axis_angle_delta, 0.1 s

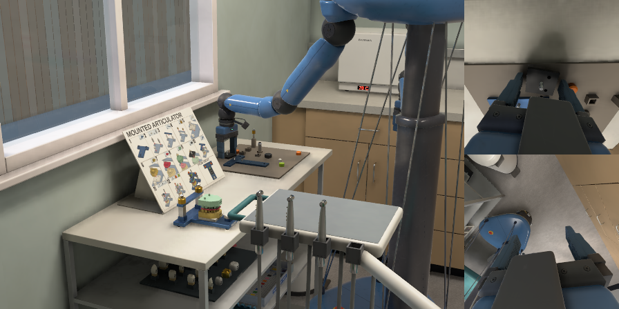R 319 -456 883, 0 0 -100, 0 -100 0, 94. L 618 310 823, 0 0 -100, 31 -95 0, 74. Base. Camera -1419 1698 1563, 79 -55 -29, -57 -82 -1

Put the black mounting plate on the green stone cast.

right position: 0.0 0.0 0.0
left position: 0.0 0.0 -0.1; rotation: 0.23 -0.97 -0.02 0.1
base: 0.0 0.0 0.0
